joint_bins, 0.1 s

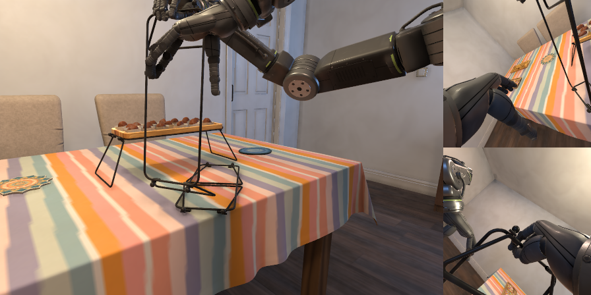R joints 66 40 -26 72 -58 69 129, 611 -197 422, 26 72 -64, 22 60 77, 0, tips 12 42 100, 22 42 105, 3 37 104, -10 38 102, -24 43 92. L joints 118 8 -110 100 61 -73 101, 551 -62 294, 26 0 -97, -97 0 -26, 81, tips 13 10 103, 18 -89 104, 3 -90 105, -11 -90 102, -24 -88 86. Torso joints 686. Camera 450 371 286, 10 -97 -22, -99 -10 1

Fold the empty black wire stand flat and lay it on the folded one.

128 128 128 128 128 128 128 0 128 128 128 128 128 128 128 128 128 128 128 128 128 128 128 128 128 128 128 128 128 128 255 128 128 128 128 128 128 128 128 128 128 128 128 128 128 128 128
